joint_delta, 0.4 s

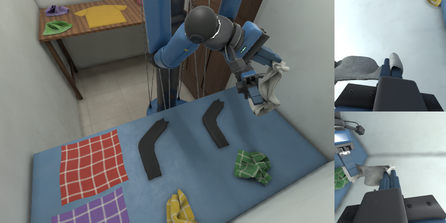R joints 10 1 141 55 -90 -127, 477 -102 1186, 59 72 -36, 17 32 93, 5. L joints -33 -8 99 -59 8 -55, 506 -89 1028, 77 -64 9, 32 26 -91, 7. Torso joints 739. Base. Camera 612 -556 1444, -48 37 -79, 58 81 2

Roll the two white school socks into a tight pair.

R519481499507499464495 L493508483655497635494 B500500500
